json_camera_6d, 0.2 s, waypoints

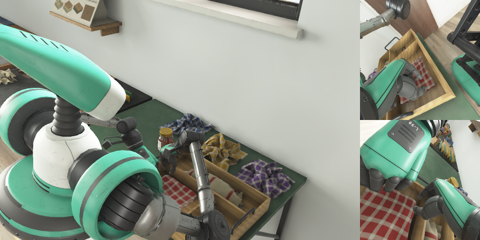R -45 191 1261, -3 85 52, -67 -41 62, 10, tips 15 29 125, 15 65 126, 7 43 74, -10 40 67, -21 39 60. L -133 231 1190, -4 85 52, -71 -39 58, 10, tips 15 -29 124, 15 -65 125, 6 -44 74, -10 -41 66, -22 -39 60. Base. Camera 888, 5 -85 -52
{"right": {"position": [-0.045, 0.191, 1.261], "rotation": [-0.743, 0.327, -0.584, -0.668, -0.406, 0.623], "gripper": 0.010, "thumb": [0.015, 0.029, 0.125], "index": [0.015, 0.065, 0.126], "middle": [0.007, 0.043, 0.074], "ring": [-0.010, 0.040, 0.067], "little": [-0.021, 0.039, 0.060]}, "left": {"position": [-0.133, 0.231, 1.190], "rotation": [-0.701, 0.344, -0.625, -0.712, -0.388, 0.585], "gripper": 0.010, "thumb": [0.015, -0.029, 0.124], "index": [0.015, -0.065, 0.125], "middle": [0.006, -0.044, 0.074], "ring": [-0.010, -0.041, 0.066], "little": [-0.022, -0.039, 0.060]}, "base": [0.000, 0.000, 0.000]}

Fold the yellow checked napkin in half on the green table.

{"right": {"position": [-0.040, 0.167, 1.244], "rotation": [-0.739, 0.329, -0.587, -0.672, -0.406, 0.619], "gripper": 0.010, "thumb": [0.015, 0.029, 0.125], "index": [0.015, 0.064, 0.125], "middle": [0.007, 0.044, 0.073], "ring": [-0.010, 0.040, 0.066], "little": [-0.021, 0.039, 0.059]}, "left": {"position": [-0.134, 0.202, 1.180], "rotation": [-0.701, 0.340, -0.627, -0.712, -0.390, 0.584], "gripper": 0.010, "thumb": [0.015, -0.029, 0.125], "index": [0.015, -0.065, 0.125], "middle": [0.006, -0.043, 0.073], "ring": [-0.010, -0.041, 0.066], "little": [-0.021, -0.039, 0.060]}, "base": [0.000, 0.000, 0.000]}
